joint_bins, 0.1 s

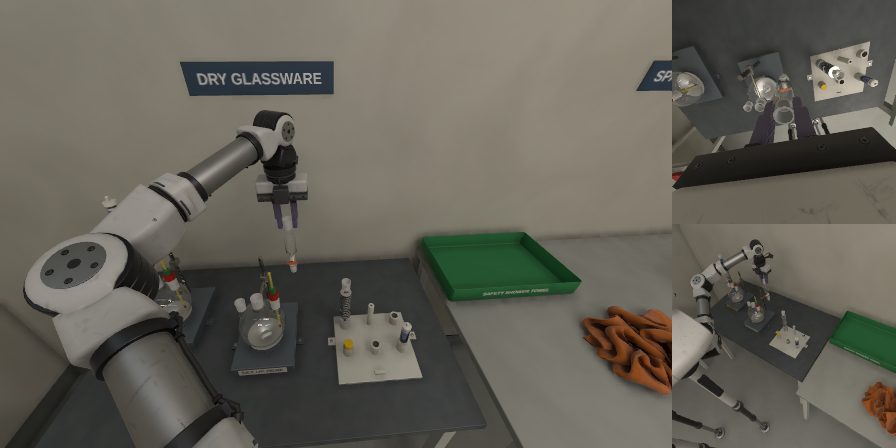R joints -52 107 79 83 74 103 145, 785 83 391, 0 -1 -100, 2 -100 1, 25. Torso joints 672. Base. Camera 258 -5 742, 82 -5 -56, -6 -100 0

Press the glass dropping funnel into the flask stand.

118 127 126 130 128 130 135 0 128 128 128 128
